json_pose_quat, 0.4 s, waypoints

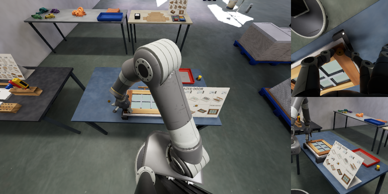R 331 406 922, 0 0 -100, 38 92 0, 31, tips 0 -28 176, 30 124 158, 0 27 178, -30 121 160. Base. Head 11 57. Camera 9 171 1680, 53 10 -84, 19 -98 0
{"arm": {"position": [0.331, 0.406, 0.922], "rotation": [0.001, 0.194, 0.981, 0.000], "gripper": 0.031, "thumb": [0.000, -0.028, 0.176], "index": [0.030, 0.124, 0.158], "middle": [0.000, 0.027, 0.178], "ring": [-0.030, 0.121, 0.160]}, "base": [0.000, 0.000, 0.000], "head": [0.194, 0.996]}

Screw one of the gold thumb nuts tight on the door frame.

{"arm": {"rotation": [-0.002, -0.240, 0.971, 0.000], "gripper": 0.032, "index": [0.030, 0.125, 0.157], "ring": [-0.030, 0.125, 0.157]}, "head": [0.193, 0.996]}
